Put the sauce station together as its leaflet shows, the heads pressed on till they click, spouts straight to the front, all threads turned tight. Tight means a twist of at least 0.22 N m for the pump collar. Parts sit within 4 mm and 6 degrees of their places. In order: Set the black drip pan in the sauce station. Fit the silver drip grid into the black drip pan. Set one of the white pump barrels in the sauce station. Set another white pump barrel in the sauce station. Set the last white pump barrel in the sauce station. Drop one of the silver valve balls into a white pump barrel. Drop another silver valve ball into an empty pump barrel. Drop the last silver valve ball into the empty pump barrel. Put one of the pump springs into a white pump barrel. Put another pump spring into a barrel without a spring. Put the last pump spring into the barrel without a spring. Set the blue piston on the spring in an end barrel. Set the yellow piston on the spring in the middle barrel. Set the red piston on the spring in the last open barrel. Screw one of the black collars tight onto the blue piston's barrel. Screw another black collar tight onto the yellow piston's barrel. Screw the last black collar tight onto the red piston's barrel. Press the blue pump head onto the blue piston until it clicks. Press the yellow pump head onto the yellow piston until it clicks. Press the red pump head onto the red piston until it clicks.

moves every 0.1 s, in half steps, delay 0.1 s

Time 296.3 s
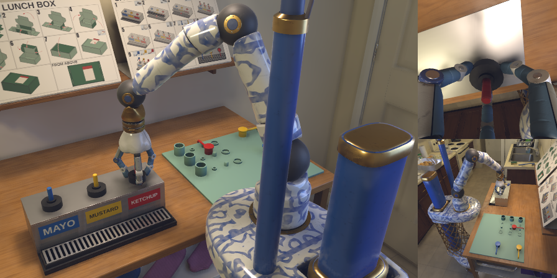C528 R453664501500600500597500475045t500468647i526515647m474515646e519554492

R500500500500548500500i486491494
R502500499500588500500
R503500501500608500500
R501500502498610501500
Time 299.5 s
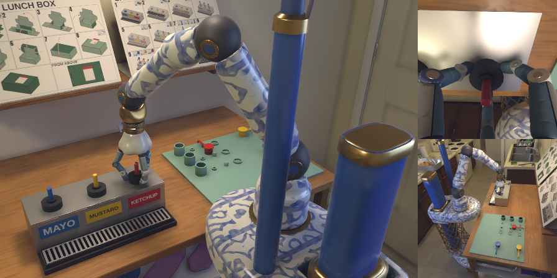C528 R453665501500600499600500495045t500468647i528513646m476516646e507555462

R502500503500562500500i481498494m508487495
Rt500513496i480502494m505483495
R500500500i482506496m506480495
hold
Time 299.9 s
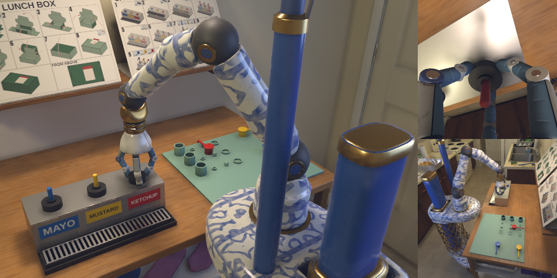C528 R453665501499600499592500460045t500468647i528507645m478520646e506556460

Rt500509498i487505498m505485497
Rt500503499i496501499m502496499
R500502500t500499500i501500500m499500500
R500502500500504500500t500499500m499500500
R500498500t500498500i501501500m498500500
R500488500t500497500i502502500m497500500
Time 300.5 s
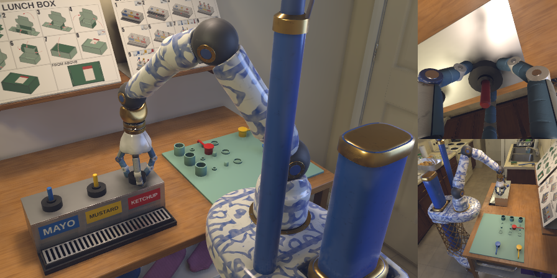C528 R453665501499600499591500460048t500466647i529507646m477522646e506556460

R501476502t500494500i506507500m493501500
R504462502t500496500i505509501m492499501
R510456508i503508501
R527468523500496500500i500505501m496498501
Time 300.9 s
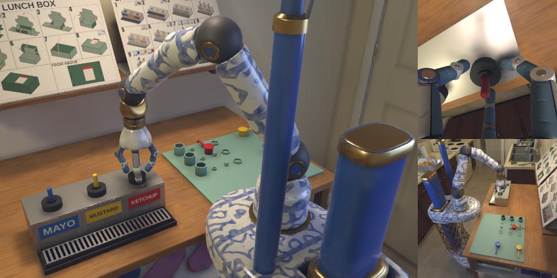C528 R453660501499600499591500459059t500461647i534513646m471522646e508554460

R548486540500488500500i499503500m498498500
R568502555502472499500
R581510566502454499500i500501500
R587512572500438500500
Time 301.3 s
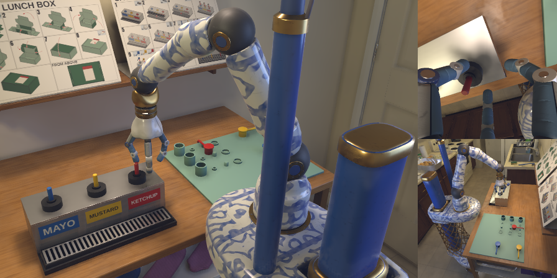C528 R462657509499600500595501468061t500461647i533518647m467520647e515551463

R587514572500426500500i500501500
R587514572502420499500
R587514572502418499500
R587512572502420499500
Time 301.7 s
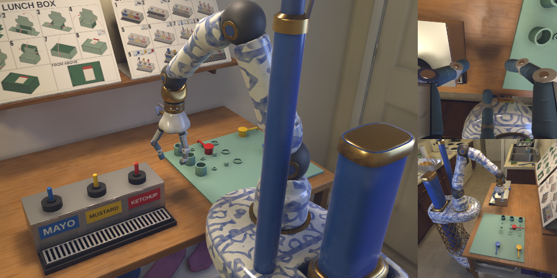C528 R481660524499600499598501518062t500461647i533519647m467520647e521549472

R590514572502418499500
R587514572502418499500
R588514573502418499500
R587514572502420499500
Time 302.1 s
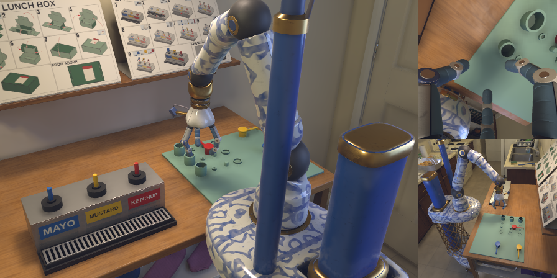C528 R500663539500600500571500570062t500461647i533519647m467520647e525549481

R587514572500420500500
R588514573501418502500
R588514573503418501500
R588514573503418501500
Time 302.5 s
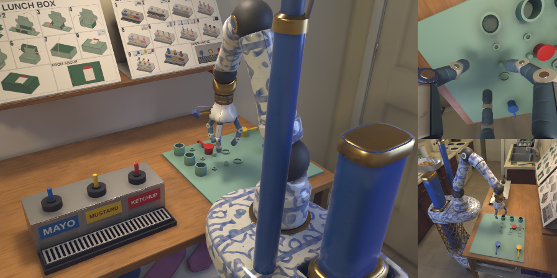C528 R518666554500600499521501598062t500461647i533519647m467520647e528551492

R587514572502420499500
R587514572502420499500
R590512572502420499500
R590514572503430501500e537532562
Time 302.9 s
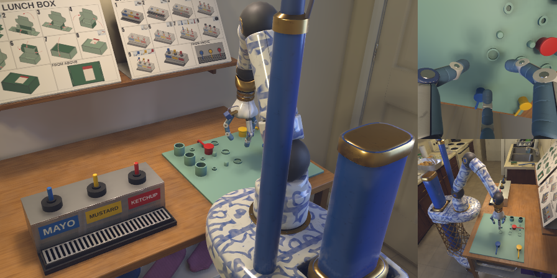C528 R537669569500600500463500593062t500461647i533519647m467520647e534556505

R586516570503444501500
R576518562502464499500
R561520551502480499500
R538522532
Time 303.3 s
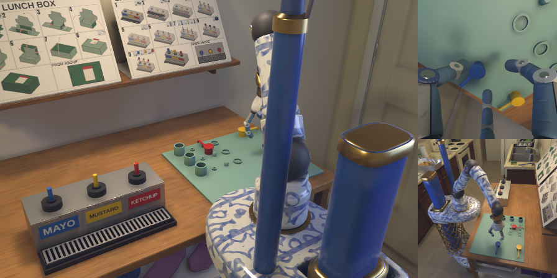C528 R555672584499600499429500570062t500461647i533519647m467520647e542563518

R517520515
R505512504
hold
R500500500500500500500
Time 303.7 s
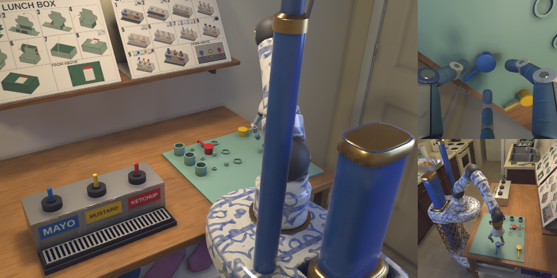C528 R560676588500600500427500568062t500461647i533519647m467520647e544567523

hold
hold
R499508498500496500500t500504500i497498500m503498500
R501516497500492500500t500505499i495497499m505497499
R502528496500484500500t500517495i480488493m520488493
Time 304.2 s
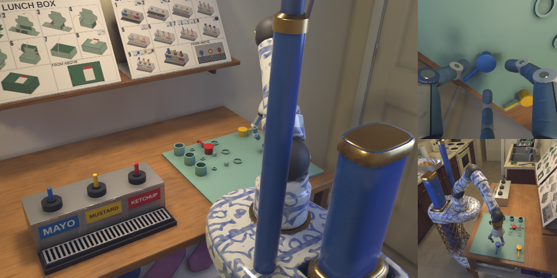C528 R560677588500600500426500567060t500461647i533519647m467519647e545567523

R502536496500478500500t500501500i499499500m502499500
R501540497502482499500t500510497i488493496m512493496
R501538497t500494502i508505503m492505503
R501528497500498500500m493504502
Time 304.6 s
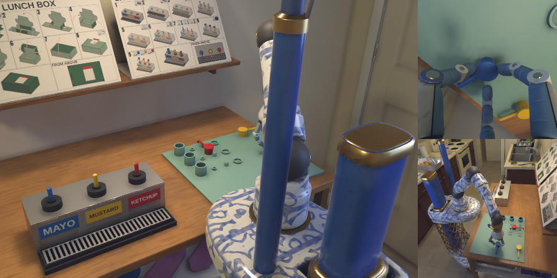C528 R561684588500600500418500557038t500471645i523513644m478513644e546570526

R502520499i509505503m491505503
R500510500i504502501
Rm499501500
hold
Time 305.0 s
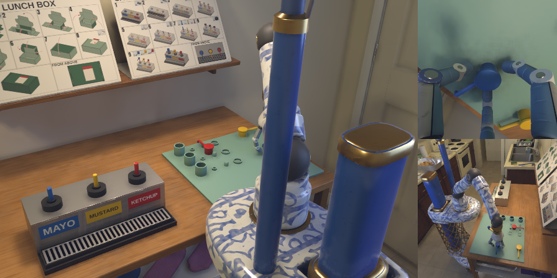C528 R561689587500600500417500556052t500466646i530517647m471517647e546572528

hold
Rt500502500i497499500m502498500
R500500500t500504500i496498500m504497500
Rt500504500i496497500
Rt500504500i496497500m504498500
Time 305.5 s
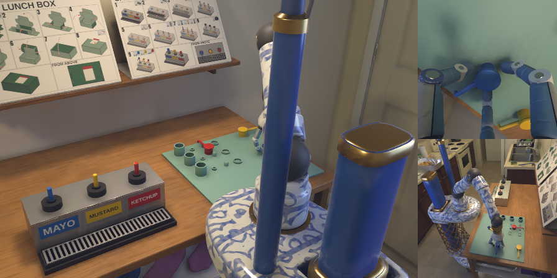C528 R561689587500600500418500557046t500469646i527516647m473515647e546572528

Rt500504500i496497500m504498500
Rt500504500i495498500m504498500
Rt500504500i495498500m504498500
Rt500504500i495498500m504498500
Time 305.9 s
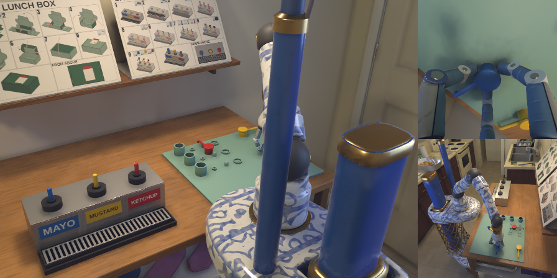C528 R561689587500600500418500557035t500474646i522513647m478513647e546572528

Rt500504500i496497500m504497500
Rt500504500i496497500m504497500
Rt500504498i493496497m506496497
Rt500515493i480488488m520489489
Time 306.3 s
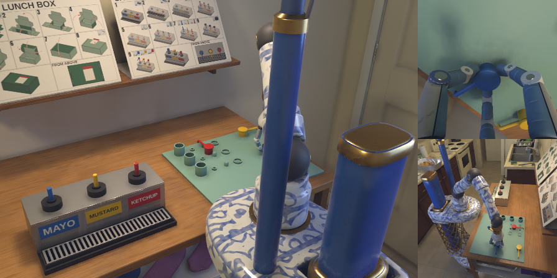C528 R561688587500600500418500557029t500477647i519511647m480511647e546572528

Rt500525486i469482477m531482478
Rt500527484i466480473m534481474
R500498500i467481475
R500488500t500526485
